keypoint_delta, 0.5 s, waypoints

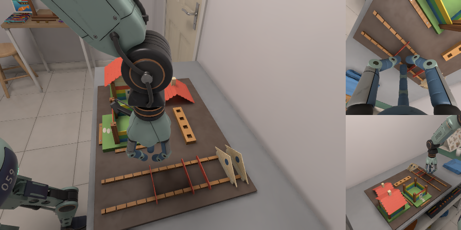R -27 383 248, 0 100 0, 86 0 52, 13, tips 0 -15 146, 12 7 146, -12 7 146. Base. Camera 1320, 6 70 71, 100 -8 0

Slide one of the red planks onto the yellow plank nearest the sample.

R512586476493499505508499491t500499500i500500500m501500500 B500500500
